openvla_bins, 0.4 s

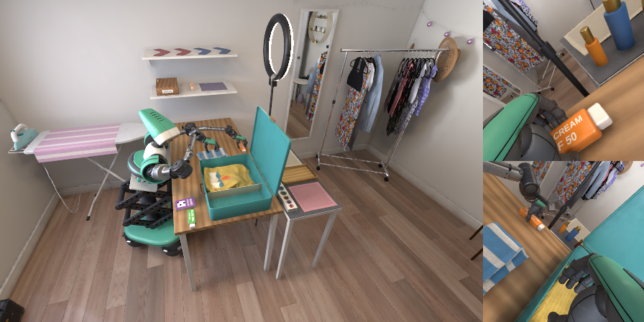R -226 -81 1707, 5 79 61, 88 -32 34, 44, tips 15 17 124, 21 76 125, 4 77 125, -13 77 122, -28 78 109. L 6 -129 2076, 7 80 59, -96 22 -18, 39, tips 16 -17 125, 21 -72 126, 3 -72 125, -13 -72 122, -27 -88 110. Base. Camera 1895, 2 -82 -58

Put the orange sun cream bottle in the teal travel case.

128 128 128 128 128 128 118 128 128 128 128 128 128 128 128 128 128 128 128 128 128 128 127 119 121 128 128 128 66 127 128 127 128 128 128 128 128 128 128 128 128 128 127 128 128 128 128
